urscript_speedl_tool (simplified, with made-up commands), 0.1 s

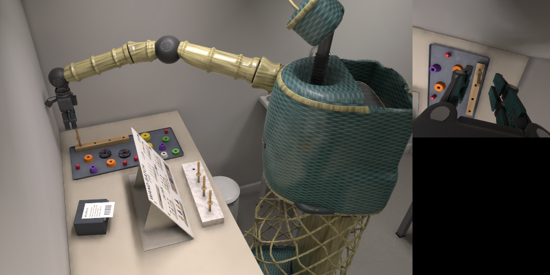R -615 1005 1399, 0 100 0, -28 0 96, 46. Base. Camera 2058, 1 61 79, 100 -1 0

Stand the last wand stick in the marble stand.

speedl(in_tool([-0.002, -0.004, 0.107, 0.00, 0.00, 0.00]), a=5)
rq_move(187)
set_base([0.000, 0.000, 0.00])
